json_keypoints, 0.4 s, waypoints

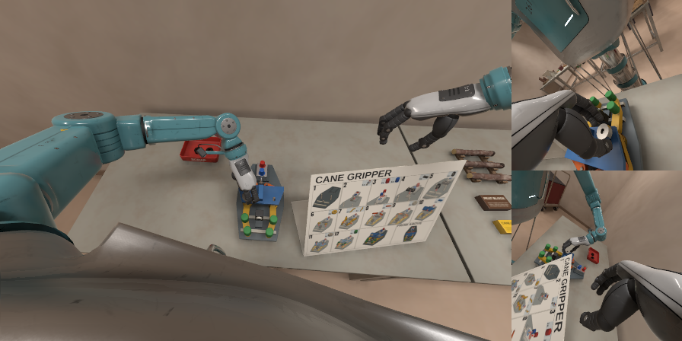R 464 -209 1113, 1 0 -100, 19 98 0, 44, tips 15 17 124, 24 76 125, 7 76 125. L 353 121 880, -6 -5 -100, 66 75 -8, 35, tips 15 -21 124, 24 -72 125, 7 -71 126. Base. Head 16 57. Camera 111 19 1425, 52 15 -84, 27 -96 0
{"right": {"points": [463.1, -209.9, 1232.6, 457.8, -240.7, 1112.4, 469.8, -178.1, 1112.8], "thumb": [15.0, 17.4, 124.4], "index": [23.7, 76.2, 125.2], "middle": [6.8, 75.9, 125.2]}, "left": {"points": [359.8, 127.1, 999.7, 371.2, 141.3, 877.9, 334.8, 100.1, 882.2], "thumb": [15.2, -21.4, 124.4], "index": [24.0, -71.7, 125.4], "middle": [6.6, -71.4, 125.6]}, "base": [0.0, 0.0, 0.000], "head": [0.278, 1.001]}

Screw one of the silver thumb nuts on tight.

{"right": {"points": [463.1, -209.9, 1232.1, 457.7, -240.8, 1112.0, 469.7, -178.4, 1112.2], "thumb": [15.3, 17.0, 124.3], "index": [23.7, 76.0, 125.2], "middle": [6.7, 76.6, 125.0]}, "left": {"points": [351.3, 131.4, 999.5, 350.1, 147.8, 877.5, 353.7, 93.2, 882.5], "thumb": [14.9, -21.8, 123.9], "middle": [6.6, -71.5, 125.6]}}
